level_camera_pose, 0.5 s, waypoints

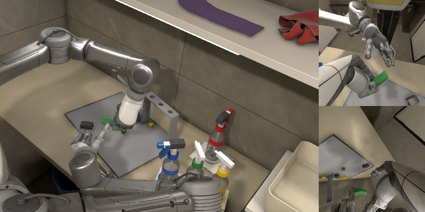R -130 799 825, 32 -9 94, -68 67 29, 103, tips 9 -10 133, 25 108 136, 7 111 135, -11 43 71. L -74 800 874, -31 84 45, 6 -46 89, 8, tips 16 -33 134, 17 -66 136, 7 -48 68, -11 -47 60. Base. Camera 976, 6 63 78, 99 -10 0
R467700456532491594432567529103t500500500i500500500m500500500r500500500 L481700468469584545506454589008t500500500i500500500m500500500r500500500 B500500500

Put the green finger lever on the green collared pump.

R468700459531495595432569526096t501507500i500499499m500494500 L477696477473593527481468593000t501477492i504522491m500501500
